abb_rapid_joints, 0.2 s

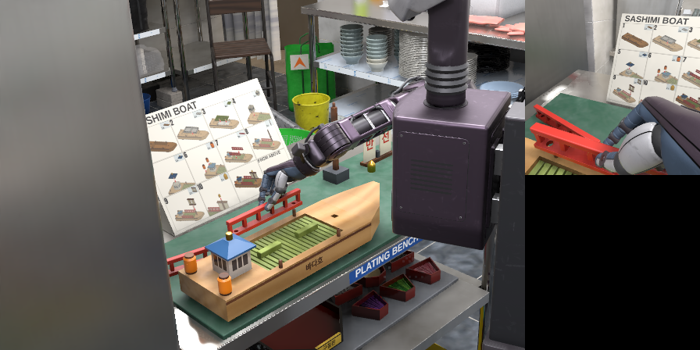R joints 58 64 -79 130 25 -55 116, 470 -129 955, 20 57 -79, 93 -36 -2, 2, tips 13 28 105, 14 48 107, 5 37 55, -9 35 49, -18 35 44. Torso joints 695. Base. Camera -238 1085 1673, 46 -78 -42, -88 -47 -7
MoveAbsJ [58.2,64.0,-79.4,129.9,24.8,-55.1,115.8], vmax, fine, tool0;
g_MoveTo 1.5;
Set_thumb [13.2,28.4,105.4];
Set_index [13.5,48.4,106.6];
Set_middle [5.2,36.7,55.2];
Set_ring [-8.6,34.9,48.9];
Set_little [-18.2,34.7,44.4];
Set_torso [695.3];
Set_base [0.0,0.0,0.0];

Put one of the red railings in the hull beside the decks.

MoveAbsJ [57.7,64.3,-79.4,129.8,23.9,-54.5,116.0], vmax, fine, tool0;
g_MoveTo 0.0;
Set_thumb [14.6,38.3,102.8];
Set_index [15.3,37.8,103.0];
Set_middle [5.2,36.8,55.1];
Set_ring [-8.6,35.1,48.6];
Set_little [-18.0,34.7,44.5];
